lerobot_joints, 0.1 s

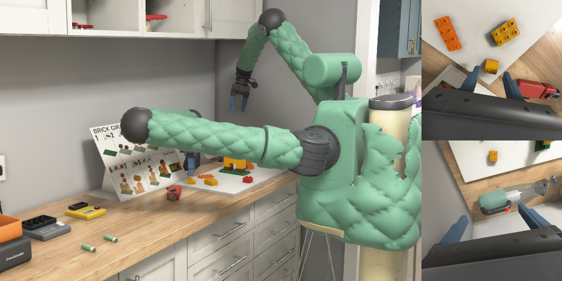R joints 147 -12 137 102 45 66 125, 732 -465 260, 11 13 -98, -1 99 13, 110. L joints 104 40 -100 120 98 -83 107, 639 78 67, 0 0 -100, -46 89 0, 50. Torso joints 564. Camera -545 1833 576, 52 -84 -18, -85 -53 0
{"right_j1.pos": 146.7, "right_j2.pos": -12.2, "right_j3.pos": 137.4, "right_j4.pos": 101.6, "right_j5.pos": 45.3, "right_j6.pos": 65.7, "right_j7.pos": 124.8, "right_grip.pos": 100, "left_j1.pos": 103.7, "left_j2.pos": 39.5, "left_j3.pos": -100.1, "left_j4.pos": 120.1, "left_j5.pos": 98.2, "left_j6.pos": -83.4, "left_j7.pos": 106.8, "left_grip.pos": 46, "t1.pos": 563.8}

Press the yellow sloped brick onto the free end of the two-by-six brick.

{"right_j1.pos": 146.7, "right_j2.pos": -12.2, "right_j3.pos": 137.4, "right_j4.pos": 101.6, "right_j5.pos": 45.3, "right_j6.pos": 65.7, "right_j7.pos": 124.8, "right_grip.pos": 100, "left_j1.pos": 103.3, "left_j2.pos": 39.7, "left_j3.pos": -100.3, "left_j4.pos": 120.3, "left_j5.pos": 97.5, "left_j6.pos": -83.1, "left_j7.pos": 106.9, "left_grip.pos": 46, "t1.pos": 563.9}
